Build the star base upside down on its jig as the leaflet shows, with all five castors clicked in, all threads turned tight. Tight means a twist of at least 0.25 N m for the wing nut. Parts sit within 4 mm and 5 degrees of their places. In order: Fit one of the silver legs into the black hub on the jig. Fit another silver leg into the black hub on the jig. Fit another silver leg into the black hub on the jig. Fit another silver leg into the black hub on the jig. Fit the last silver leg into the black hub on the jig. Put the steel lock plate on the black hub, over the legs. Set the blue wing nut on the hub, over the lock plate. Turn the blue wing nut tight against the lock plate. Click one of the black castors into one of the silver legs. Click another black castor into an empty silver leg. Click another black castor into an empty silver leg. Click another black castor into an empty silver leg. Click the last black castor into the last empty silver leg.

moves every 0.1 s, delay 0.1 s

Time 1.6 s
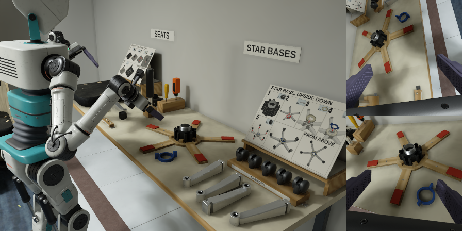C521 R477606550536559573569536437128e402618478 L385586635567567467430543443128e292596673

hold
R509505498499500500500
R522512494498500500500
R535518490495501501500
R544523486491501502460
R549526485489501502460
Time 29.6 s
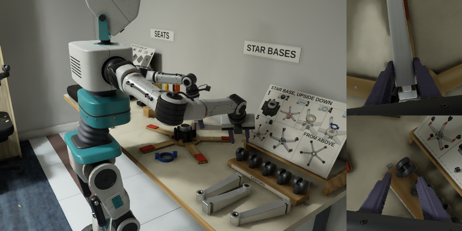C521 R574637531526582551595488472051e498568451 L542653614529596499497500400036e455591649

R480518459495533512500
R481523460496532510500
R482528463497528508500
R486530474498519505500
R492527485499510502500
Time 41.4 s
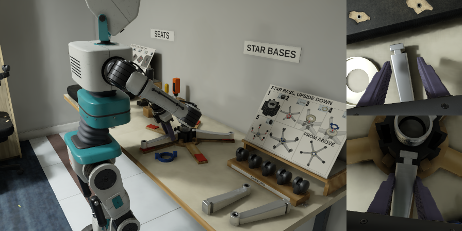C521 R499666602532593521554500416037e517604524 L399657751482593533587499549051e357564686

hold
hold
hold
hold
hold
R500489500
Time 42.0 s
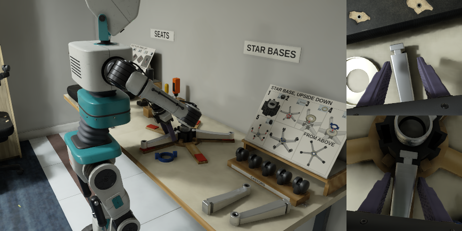C521 R499666602532593521554500416053e517604524 L399657751482593533587499549051e357564686

R500474500
R503467492
R509468481
R516476467
R522485455
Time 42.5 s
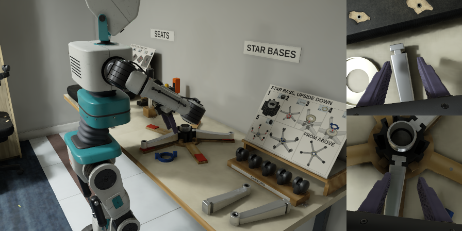C521 R502651597531593521554501416053e521599522 L399657751482593533587499549051e357564686

R525493448
R525497446
R525499447499499500500
R524500446e482469434
R523500445e474466436
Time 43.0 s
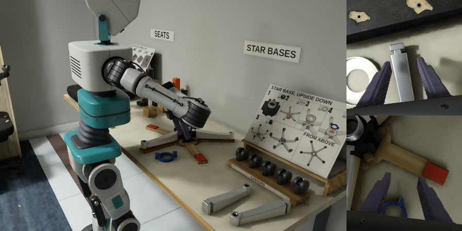C521 R517648568531593521555500417053e521588487 L399657750482593533587499549051e357564686

R522500445e467464440
R520500444
R518500443
R516500443
R514500442500499500500
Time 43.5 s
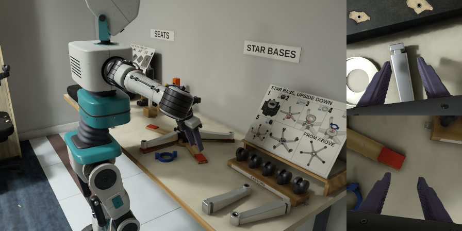C521 R529648538531593521555500417053e503567454 L399657751482593533587499549051e357563686

R512500442
R511500441
R509500441e460471490
R507500442
R506500442
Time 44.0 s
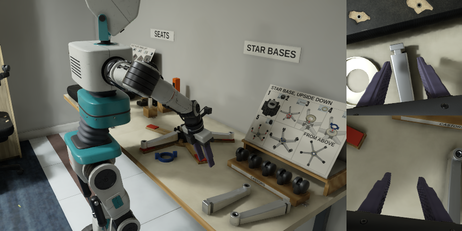C521 R537648505531593521556501417053e479546441 L399657750482593533587499549051e357564686

R505502441499499500500
R505505444
R505508448e489499498
R503513459
R502517473
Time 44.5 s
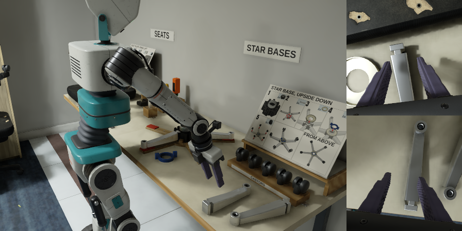C521 R541651475531593521556500417053e468538441 L399657751482593533587499549051e357563686

R501513486
hold
hold
hold
hold
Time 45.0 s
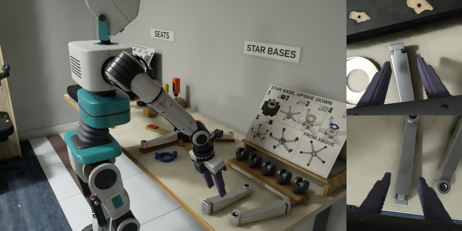C521 R541655469531593521557500418053e468541440 L399657751482593533587499549051e357563686

R501510500
R502519500
R502523501
R501524500
R500522500
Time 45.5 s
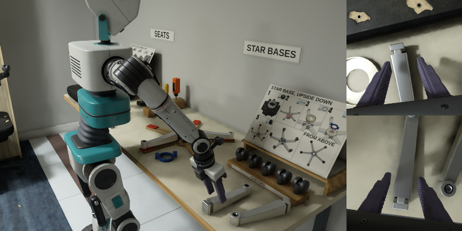C521 R542663470531593521557500418053e473544440 L399657750482593533587499549051e357563686

R500517500500500500460
R500509500500500500460
R500502499500500500460
hold
R500500500500500500463
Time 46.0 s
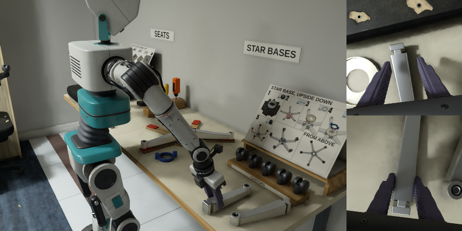C521 R542669470531593521557500418037e478547441 L399657751482593533587499549051e357563686

R500500500
R500497500
R500483500
R500468501
R500458502500500499500e473483498
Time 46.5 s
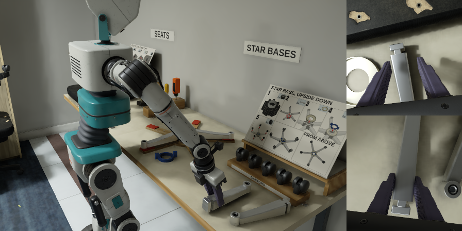C521 R542665469530593521557500418037e476546441 L399657750482593533587499549051e357563686

R501455507
R501456519501499499500
R502460534501498500500
R502470548500496500500
R503481557501494499500e513501502
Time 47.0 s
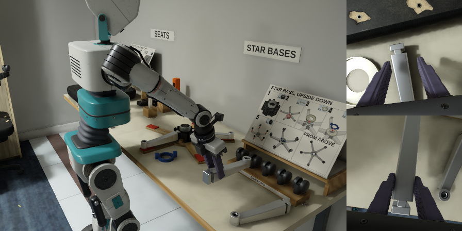C521 R542642480530593521559500419037e466536441 L399657750482593533587499549051e357563686

R503490561501493499500e521514500
R503495563501492499500
R503498564501492499500
R503499563502493500500
R503499563502493500500
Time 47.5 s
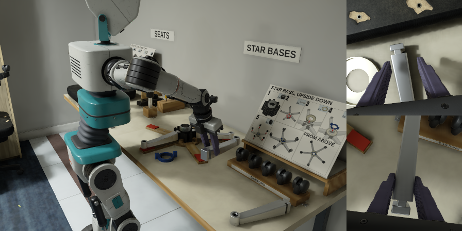C521 R542638515527593525569499428037e480543442 L399657751482593533587499549051e357564686

R503499563501492499500
R503499562501492499500
R503499562501492500500
R501499563501492500500e542541540
R500499563501492499500e538535545
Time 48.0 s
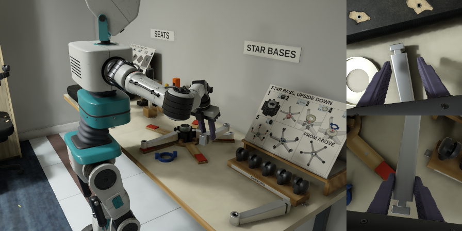C521 R542638549522593528579500439037e504569456 L399657750482593533587499549051e357564686

R500499563501493499500e533531548
R499500563501493500500e529526552
R498499563502492499500e524519554
R496499563502492499500e519516555
R494499563501492499500e516511557
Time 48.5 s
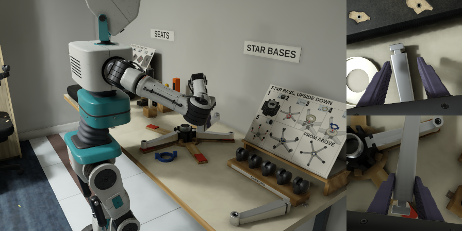C521 R540638584518593532587500451037e522585486 L399657751482593533587499549051e357564686

R493499562501492499500
R490498562502493500500
R486499560502493500500
R483503557501494499500
R482508553501496499500
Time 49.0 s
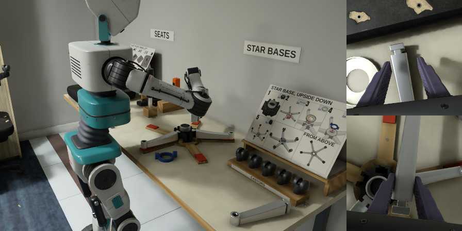C521 R533638618513593534593500463037e526589518 L399657751482593533587499549051e357564686

R484516543501497500500
R488523532502498500500
R493527519
R497525509
R499515502
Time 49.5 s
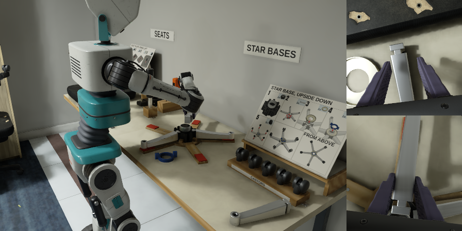C521 R526650637513593534594500467037e520592538 L399657751482593533587499549051e357564686

hold
R500500499
hold
hold
R502500500501501499500
R503501501
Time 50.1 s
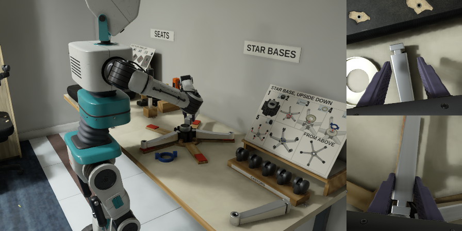C521 R526652637512593535594500467037e519594538 L399657751482593533587499549051e357564686

R502503501501501500500
R500504501
R499504500
R500504500
R500505500
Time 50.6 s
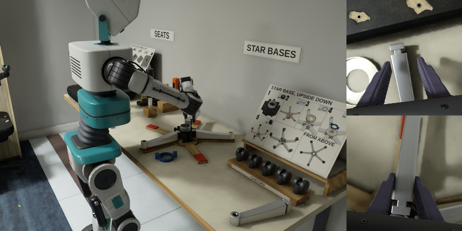C521 R526655637513593535594500465037e519595538 L399657751482593533587499549051e357564686

R500505500
R500505500
R500505500
R500505500
R500504500
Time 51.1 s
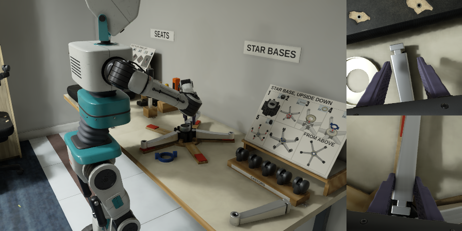C521 R526658637513593535594500465037e518596538 L399657751482593533587499549051e357564686

R500504500
R500504500
R500504500501501500500
R500505500
R501505499
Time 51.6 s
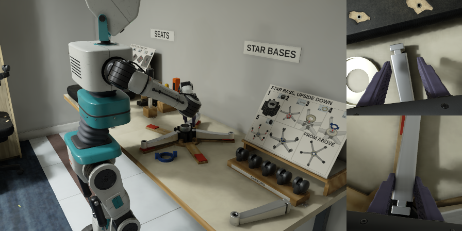C521 R526661637513593536594500465037e517597538 L399657751482593533587499549051e357564686

R500504500
R500505500
R500505500500501499500
R501504500
R500503500
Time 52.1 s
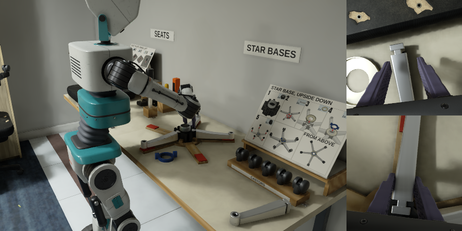C521 R527664637514593535593500464037e517599538 L399657751482593533587499549051e357564686

R500502499
hold
hold
R500501500500500500515 L496508497500498500500
L493516494500496501500
L495522495500497501500
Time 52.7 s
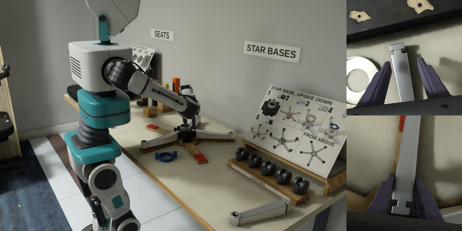C521 R527665637514593535593500464037e516599538 L398658750482593533586499550051e357564686

L499524499
L500521500
L500517500500500500460
L500509500500500500460
L500503500500500500460
